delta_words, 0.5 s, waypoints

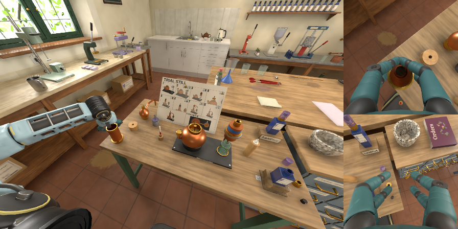R 626 359 150, 33 82 46, 81 0 -58, 39, tips 19 -28 131, 19 28 131, -19 28 131, -19 -28 131. L -335 455 438, -26 87 43, 86 1 50, 0, tips 19 3 130, 19 -7 131, -19 -34 131, -19 34 131. Base. Head 16 41. Camera 588, 0 66 75, 100 0 0

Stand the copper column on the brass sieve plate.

R right 1 down 1 open 1t500500500i500499500m500500500r500500500 L up 40 tipright 1t500477485i500533474m500539485r500461485 B500500500 E500500
